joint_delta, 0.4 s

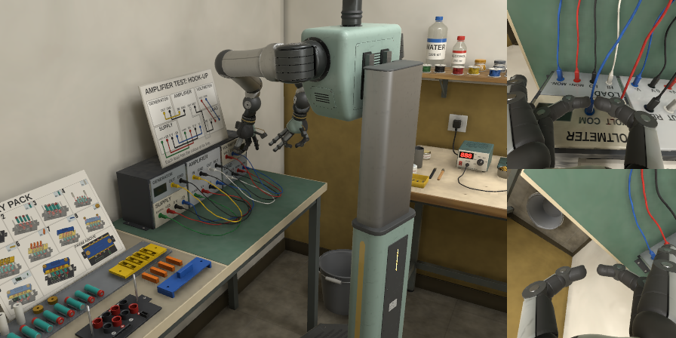R joints 82 43 -110 110 -62 -28 86, 504 -209 142, 25 -2 -97, 38 92 8, 14, tips 0 -16 129, 23 98 133, 0 15 131, -23 103 129. L joints 86 0 -116 67 -64 -8 88, 610 5 143, 23 9 -97, -30 95 2, 3, tips 0 13 129, 23 -95 135, 0 -9 130, -23 -94 136. Torso joints 931. Base. Camera -891 1245 815, 70 -61 -36, -66 -75 -3

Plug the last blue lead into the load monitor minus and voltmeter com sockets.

R502502501505497500503501t500500501i500504496m500500500r500500500 L537554531737439438663537t500518501i500492494m500480501r500492493 T498 B500500500
